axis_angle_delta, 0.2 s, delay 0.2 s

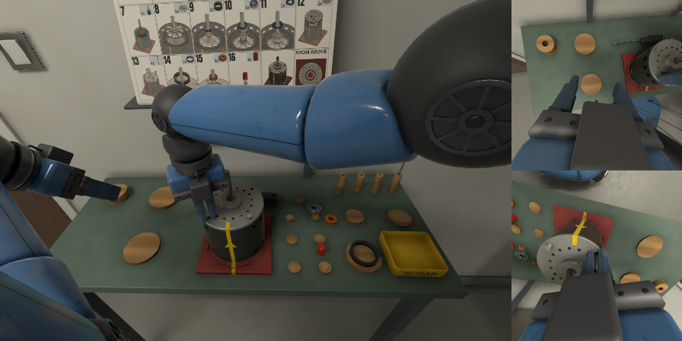R 433 243 942, 0 0 -100, -30 95 0, 9. L 453 444 1010, 53 -22 -82, -39 -92 0, 66. Base. Camera 105 140 1314, 77 -1 -64, -5 -100 -5

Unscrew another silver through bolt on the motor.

right position: -0.1 0.0 0.0; rotation: 0.00 -0.02 1.00 23.0; gripper: 2.4
left position: 0.0 0.0 0.0
base: 0.0 0.0 0.0
